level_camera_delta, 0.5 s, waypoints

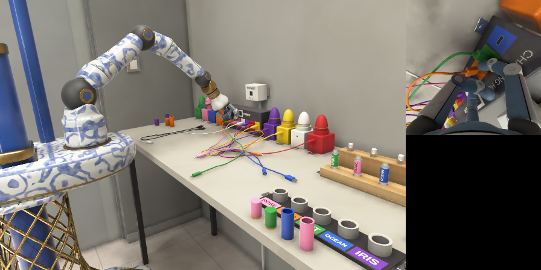R 118 307 1391, 49 85 20, 76 -53 38, 30, tips 0 29 103, 20 6 141, -19 7 142. Base. Camera 360, -2 26 97, 100 7 0

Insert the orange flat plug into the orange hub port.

R501500501500500500501t500500500i502497506m500498503 B500500500
